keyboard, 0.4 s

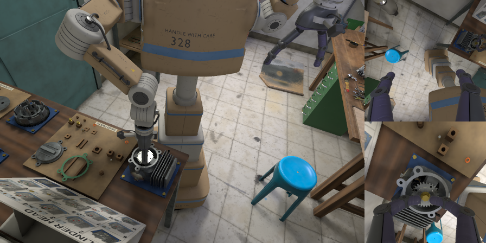R -65 700 451, 0 100 -1, -10 1 99, 15, tips 0 -16 130, 0 16 131. L 342 305 528, 0 100 0, -100 0 -9, 126, tips 0 75 146, 0 -74 147. Base. Camera 790, 8 74 67, 99 -10 0

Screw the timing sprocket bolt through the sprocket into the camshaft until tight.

R> d1 q46
